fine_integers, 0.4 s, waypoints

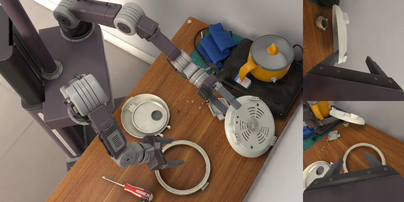R 347 -406 867, 67 14 -73, 21 -98 0, 80. L 583 -317 932, 53 -83 -17, 10 -14 99, 96. Camera 284 -833 2165, 1 45 -89, 98 -18 -8
34748,-40567,86743,-28435,-2973,-11168,8000,58323,-31724,93166,16888,5027,4143,9579

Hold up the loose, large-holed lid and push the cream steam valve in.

34748,-40568,86745,-28434,-2973,-11171,8000,60684,-33846,98519,15715,5002,4685,10978
